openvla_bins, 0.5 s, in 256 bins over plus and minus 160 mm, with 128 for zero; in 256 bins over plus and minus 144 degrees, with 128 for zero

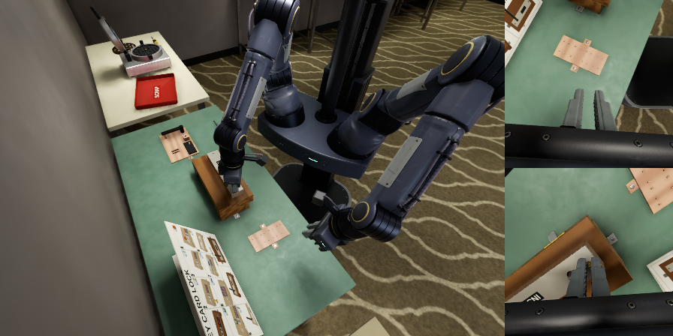R -55 62 832, 1 65 76, -5 76 -65, 6. L 155 171 681, -37 31 87, 65 -58 49, 13. Base. Camera 783, -1 -65 -76

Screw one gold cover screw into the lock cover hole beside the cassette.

127 128 128 128 162 168 1 128 128 128 128 128 128 31 128 128 128
